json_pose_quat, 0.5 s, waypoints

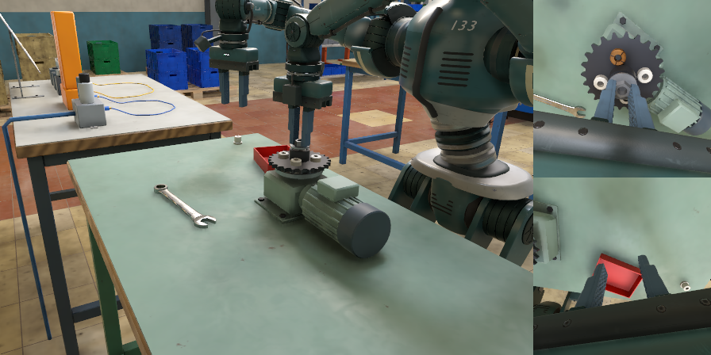R 439 -294 192, 0 0 -100, 42 -91 0, 44. L 399 -69 149, 1 -1 -100, -37 93 -1, 18. Base. Camera 885 651 405, -46 -81 -37, -87 49 1
{"right": {"position": [0.439, -0.294, 0.192], "rotation": [0.001, 0.977, 0.214, 0.002], "gripper": 0.044}, "left": {"position": [0.399, -0.069, 0.149], "rotation": [0.005, -0.186, 0.983, -0.004], "gripper": 0.018}, "base": [0.000, 0.000, 0.000]}

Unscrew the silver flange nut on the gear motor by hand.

{"left": {"position": [0.399, -0.070, 0.152], "rotation": [0.004, -0.564, 0.826, -0.006], "gripper": 0.033}}
